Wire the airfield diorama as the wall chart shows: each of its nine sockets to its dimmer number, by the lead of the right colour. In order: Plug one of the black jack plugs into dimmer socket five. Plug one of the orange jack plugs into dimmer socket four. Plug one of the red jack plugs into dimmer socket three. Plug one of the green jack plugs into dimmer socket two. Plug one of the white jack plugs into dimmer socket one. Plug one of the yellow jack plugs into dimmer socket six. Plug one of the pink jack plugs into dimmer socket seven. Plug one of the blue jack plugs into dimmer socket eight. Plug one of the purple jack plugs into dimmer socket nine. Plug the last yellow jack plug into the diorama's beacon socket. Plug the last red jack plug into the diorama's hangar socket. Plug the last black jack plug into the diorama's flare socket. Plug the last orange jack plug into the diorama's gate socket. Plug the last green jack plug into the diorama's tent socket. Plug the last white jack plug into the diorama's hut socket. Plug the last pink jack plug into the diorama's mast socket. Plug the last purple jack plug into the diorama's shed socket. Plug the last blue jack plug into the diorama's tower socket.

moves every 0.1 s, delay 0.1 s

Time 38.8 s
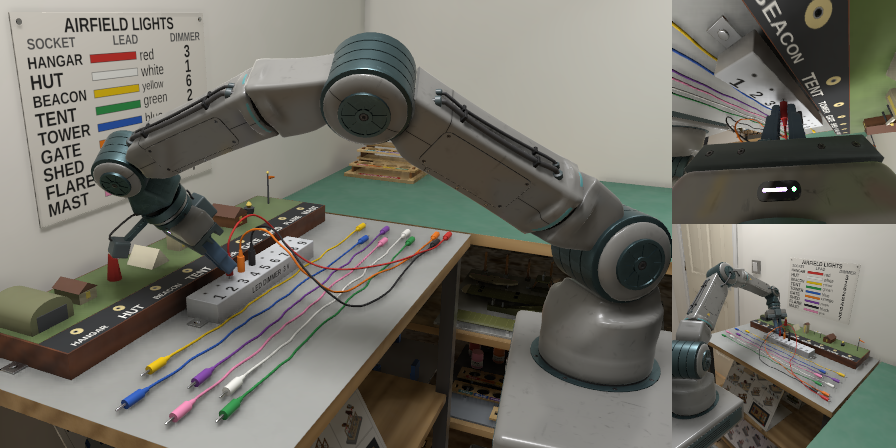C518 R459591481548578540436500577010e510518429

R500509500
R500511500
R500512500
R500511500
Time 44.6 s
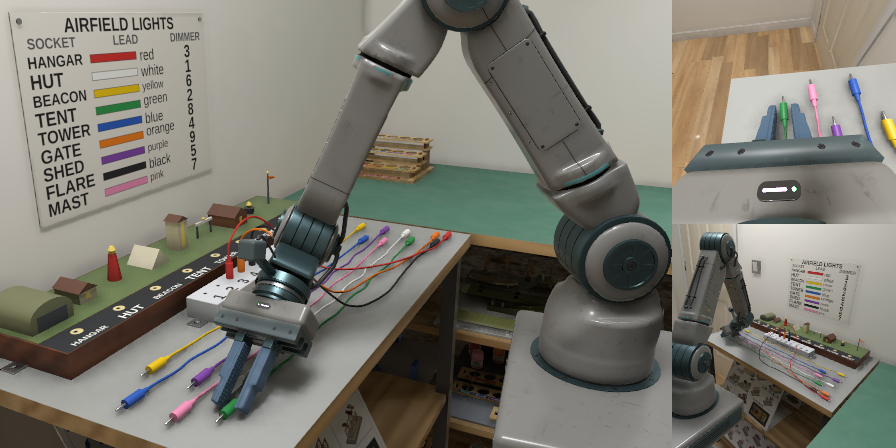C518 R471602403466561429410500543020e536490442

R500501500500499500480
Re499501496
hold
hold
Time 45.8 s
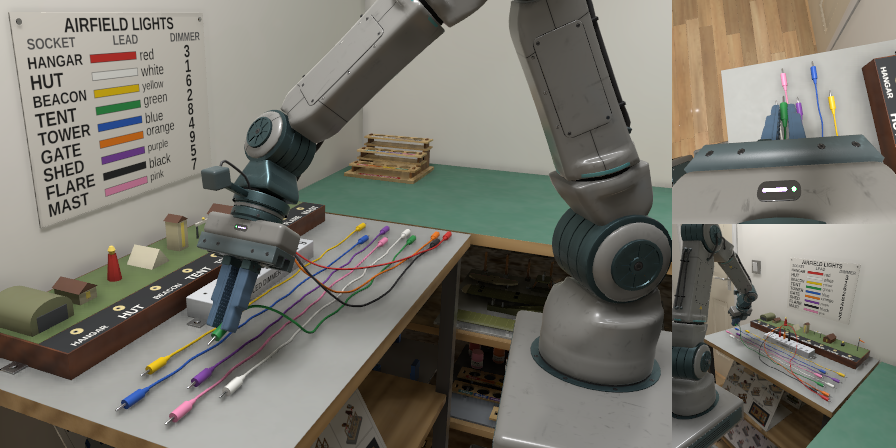C518 R466584420474585455414500551010e551482439

R477483541522507486500
R478483540521507486500
R477485539521507485500
R477485539520507484500
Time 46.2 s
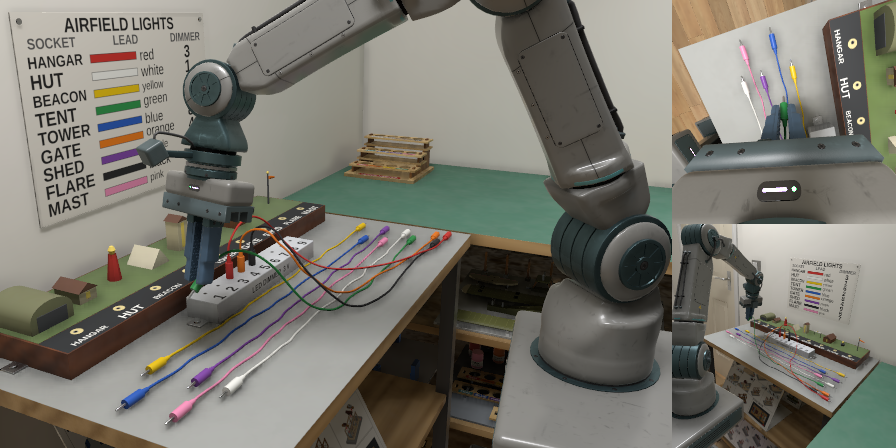C518 R457577437488598485420500560010e545485434

R477486539520507483500
R477486540519506483500
R482489541519506483500
R489493544518507482500
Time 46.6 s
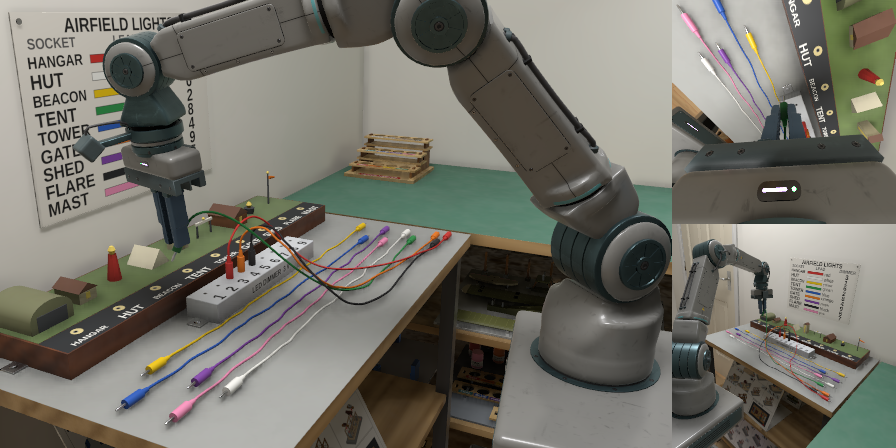C518 R447570454512599513426500568010e528497429

R499499544518507482500
R508506542517506481500
R512517535515505483500
R510531525511504487500
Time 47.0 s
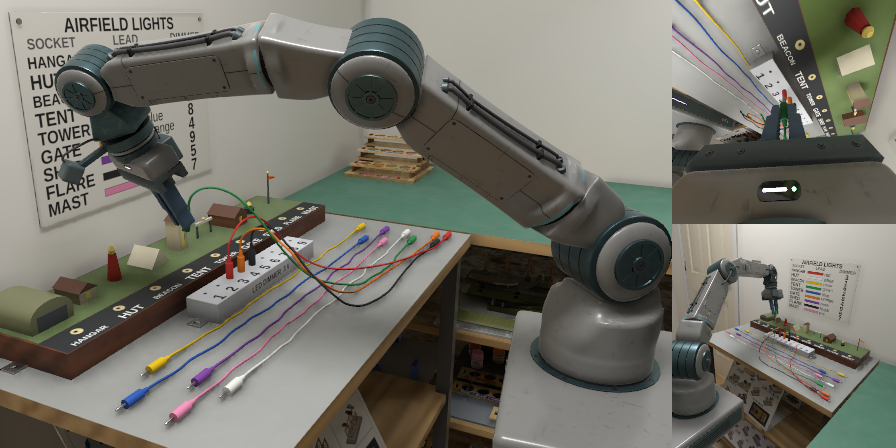C518 R448570471538586534433500575010e512514431

R509538513507503492500
R511536503
R514527496501500499500
R516515492
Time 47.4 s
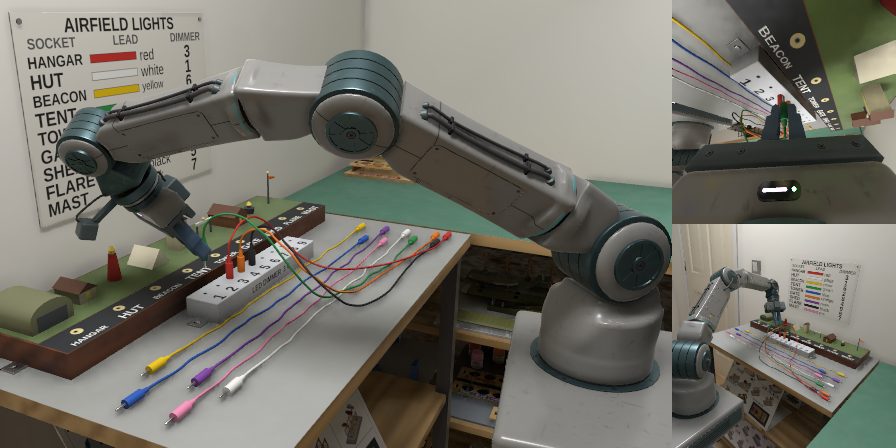C518 R452585476547579540436500577010e507522430

R513506493
R507501496
R502500499
hold
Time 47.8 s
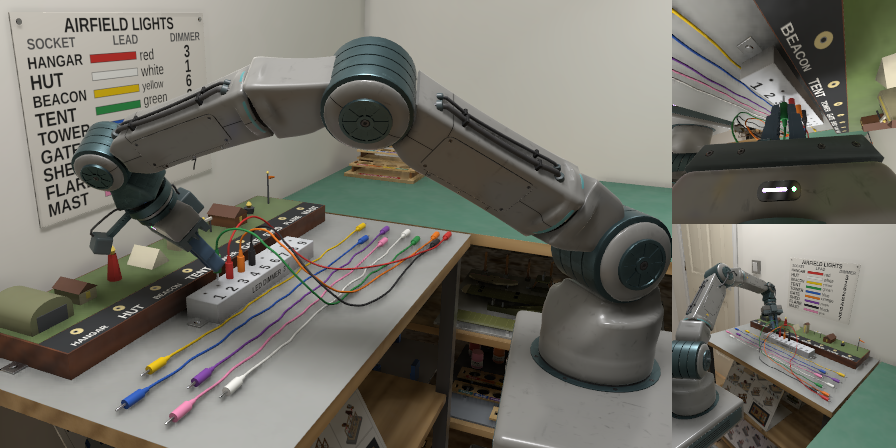C518 R456587473547579540436500577010e510519426

hold
hold
hold
hold
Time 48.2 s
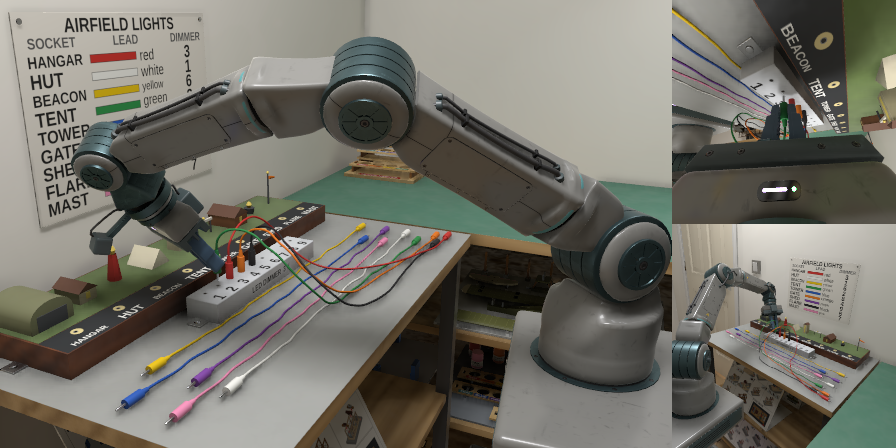C518 R456587473547579540436500577010e510519426

hold
hold
hold
hold
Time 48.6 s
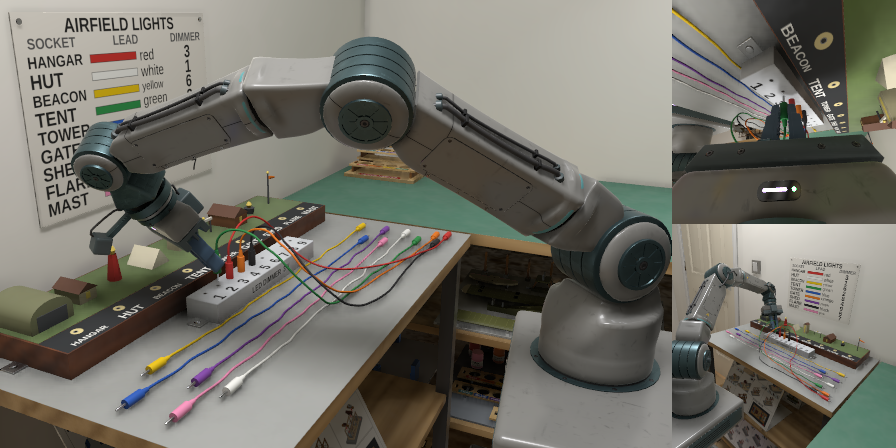C518 R456587473547579540436500577010e510519426

R500501500
R500503500
R500505500
R500506501
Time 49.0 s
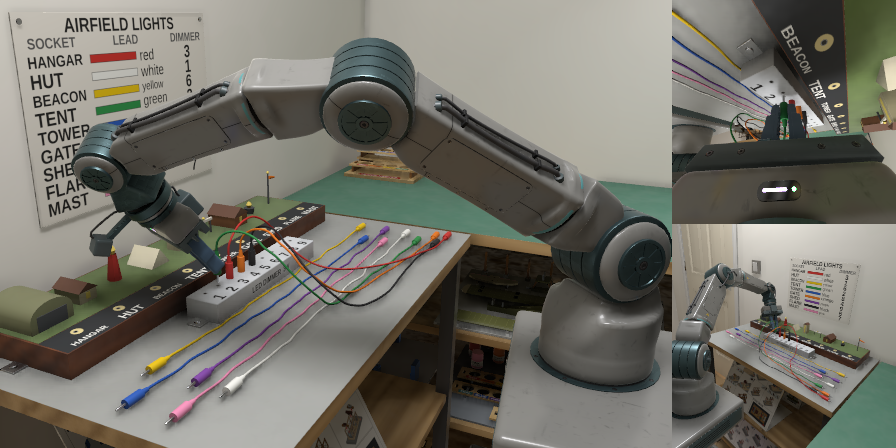C518 R456588473547579540436500577010e510519426

R500506501
R501506500
R500507500
R500507501
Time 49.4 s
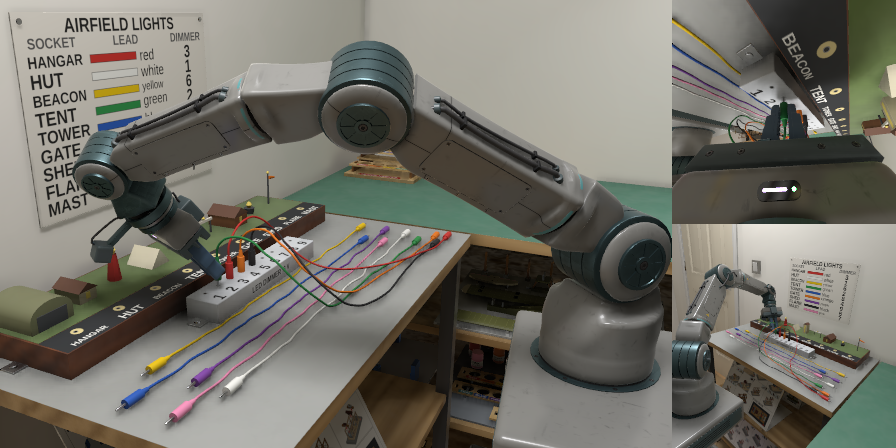C518 R456590473547579540436500577010e509520426

R500508501
R500508501
R500509501
R500511501
